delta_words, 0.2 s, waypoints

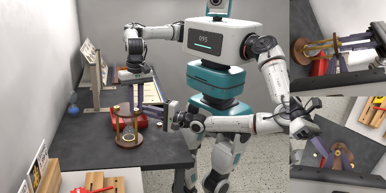R -35 460 877, 0 100 0, -93 0 -36, 24. L -17 484 923, -88 0 48, 0 -100 0, 10. Base. Camera 645, 0 42 91, 100 0 0

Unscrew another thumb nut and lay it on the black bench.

R away 1 ccw 27 close 24 L up 1 tipaway 0 close 9 B500500500
